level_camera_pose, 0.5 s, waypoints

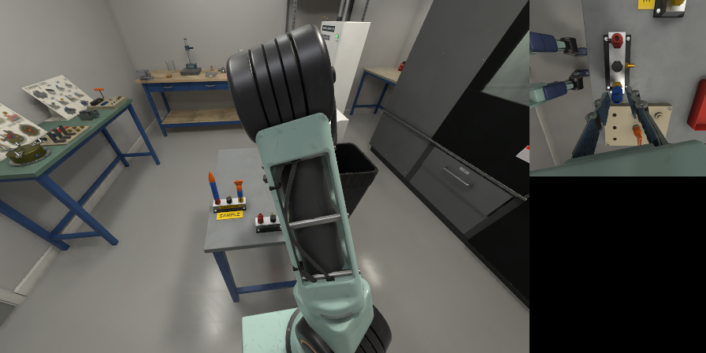R 90 570 453, 1 100 0, -37 0 93, 36. Base. Camera 662, 0 67 75, 100 0 0
R522643363501600500463500593036 B500500500

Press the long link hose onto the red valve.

R530621369500600500446500584036
